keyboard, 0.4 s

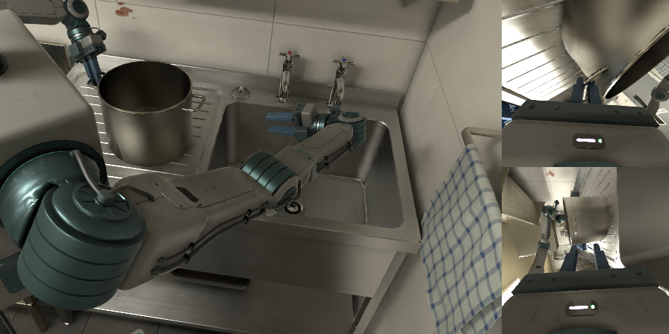R 111 721 921, -88 28 39, 27 96 -8, 30. L -398 750 1106, 36 72 -60, 79 -58 -22, 9. Camera 1197, 5 69 72, 100 -7 0

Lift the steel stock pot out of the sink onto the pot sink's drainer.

L> a29 w8 k2 e2 x9
